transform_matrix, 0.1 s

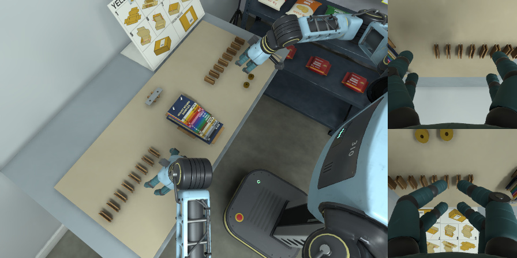R 462 -249 988, 44 -1 -90, 2 100 0, 13, tips 19 -14 131, 19 14 131, -19 15 131, -19 -15 131. L 468 234 989, 45 0 -89, 1 100 1, 108, tips 19 62 131, 19 -62 131, -19 -62 132, -19 62 131. Base. Camera 300 326 1674, 23 -34 -91, -84 -55 -1
right matrix: -0.897 0.019 0.441 0.462 0.016 1.000 -0.010 -0.249 -0.441 -0.002 -0.897 0.988; gripper: 0.013; thumb: 0.019 -0.014 0.131; index: 0.019 0.014 0.131; middle: -0.019 0.015 0.131; ring: -0.019 -0.015 0.131
left matrix: -0.892 0.010 0.452 0.468 0.013 1.000 0.003 0.234 -0.452 0.008 -0.892 0.989; gripper: 0.108; thumb: 0.019 0.062 0.131; index: 0.019 -0.062 0.131; middle: -0.019 -0.062 0.132; ring: -0.019 0.062 0.131
base: 0.000 0.000 0.000

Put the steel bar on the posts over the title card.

right matrix: -0.897 0.019 0.442 0.462 0.016 1.000 -0.011 -0.249 -0.443 -0.002 -0.897 0.989; thumb: 0.019 -0.015 0.130; middle: -0.019 0.014 0.131; ring: -0.019 -0.014 0.131
left matrix: -0.892 0.010 0.453 0.468 0.012 1.000 0.003 0.234 -0.453 0.008 -0.892 0.990
base: 0.045 0.000 -0.004
